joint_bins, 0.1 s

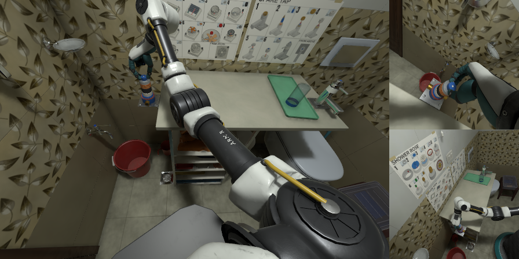R joints 79 7 56 38 -107 -50, 682 -198 129, 0 0 -100, 46 89 0, 17, tips 15 32 124, 24 64 125, 6 64 125, -10 40 59, -21 40 54. Torso joints 235. Base. Head -34 45. Camera 126 -49 474, 48 -39 -78, -55 -83 8

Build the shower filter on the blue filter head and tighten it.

118 124 147 110 133 156 5 128 128 128 128 128 128 128 127 128 128 128 128 127 128 127 128 128 128 128 128 128
